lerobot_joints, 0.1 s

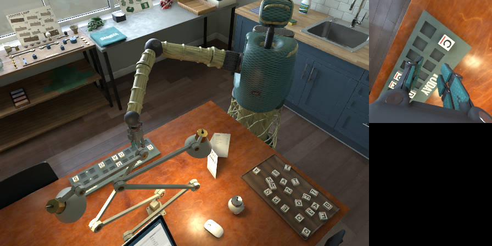R joints 126 56 31 85 -68 -65 28, 775 -573 95, 1 -1 -100, 23 97 -1, 43. Torso joints 571. Base. Camera 1584 134 1301, -64 -30 -71, -40 92 -3
{"j1.pos": 125.8, "j2.pos": 56.3, "j3.pos": 31.3, "j4.pos": 85.4, "j5.pos": -67.9, "j6.pos": -65.4, "j7.pos": 27.9, "grip.pos": 39, "t1.pos": 571.4, "forward.pos": 0.0, "left.pos": 0.0, "turn_left.pos": 0.0}

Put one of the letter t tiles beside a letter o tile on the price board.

{"j1.pos": 129.7, "j2.pos": 58.0, "j3.pos": 30.3, "j4.pos": 94.3, "j5.pos": -70.2, "j6.pos": -65.9, "j7.pos": 29.3, "grip.pos": 39, "t1.pos": 571.1, "forward.pos": 0.0, "left.pos": 0.0, "turn_left.pos": 0.0}
